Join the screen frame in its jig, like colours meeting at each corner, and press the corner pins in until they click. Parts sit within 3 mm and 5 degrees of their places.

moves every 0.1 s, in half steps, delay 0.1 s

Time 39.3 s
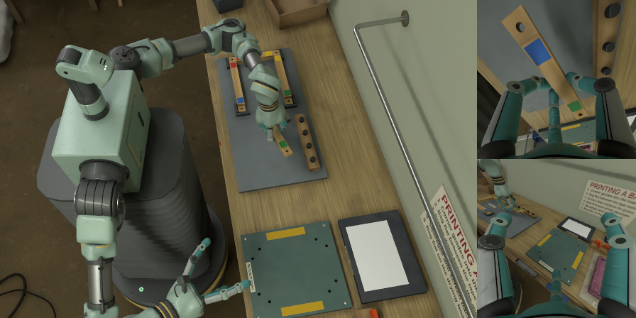C559 R477764333575525562551538423142t500418647i571541647m429541647e393806306 L513813465511599496589492544021t500525646i510489642m490489642e480765530

L483486604482416481500
L485492605487414490500
L487500605490414502500
L487508604496414514500
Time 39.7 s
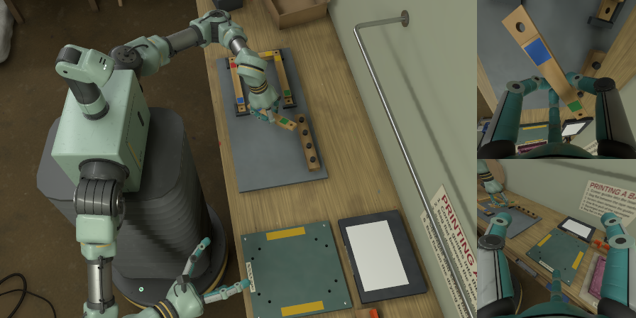C559 R477764333575525562551538423142t500418647i571541647m429541647e393806306 L510811481523597494560490579021t500525646i510489642m490489642e469769545

L489516600499416523500
L490524594502418531500e480490522
L491532586504422537500e487492514
L494538569505432533500e496496505
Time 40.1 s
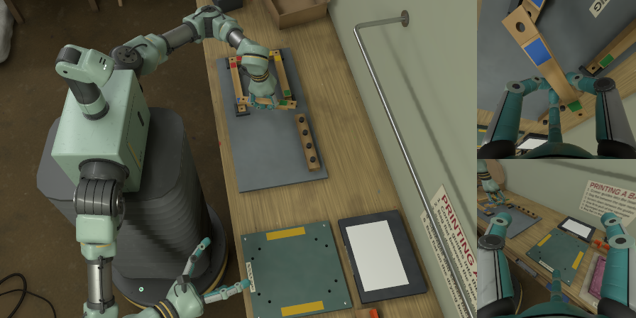C559 R477764333575525562551538423142t500418647i571541647m429541647e393806306 L508815498509600502516497599021t500525646i510489642m490489642e461769552

L495538550504444526500
L495534531505458519500
L497526516503472512500
L498516505502482505500
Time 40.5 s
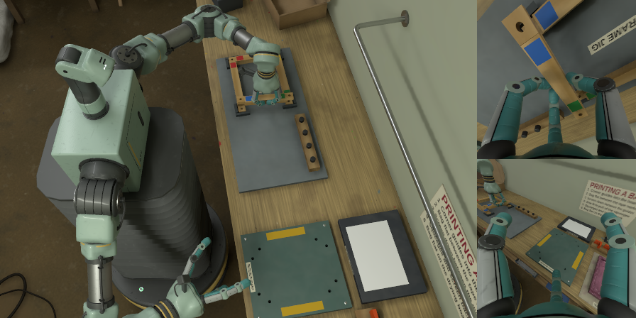C559 R477764333575525562551538423142t500418647i571541647m429541647e393806306 L508821504495600505490495599021t500525646i510489642m490489642e461770552

hold
hold
L497500501
hold
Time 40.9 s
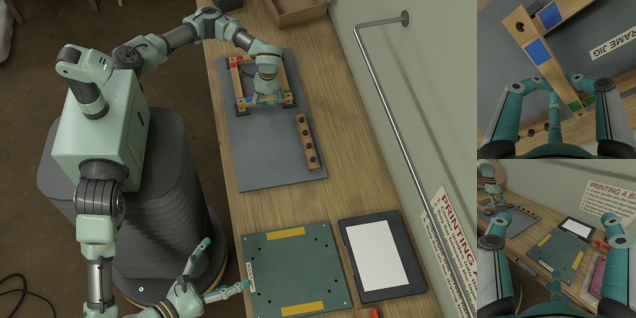C559 R477764333575525562551538423142t500418647i571541647m429541647e393806306 L507822505494600505485494599021t500525646i510489642m490489642e461771551

hold
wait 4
L499508502
L500518504501500498500
L500524504
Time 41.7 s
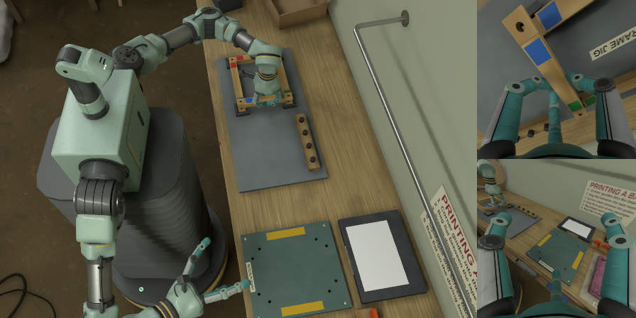C559 R477764333575525562551538423142t500418647i571541647m429541647e393806306 L507823505494600505486494599021t500525646i510489642m490489642e461771551

L498522504
L501516503
L502510501
L504506502
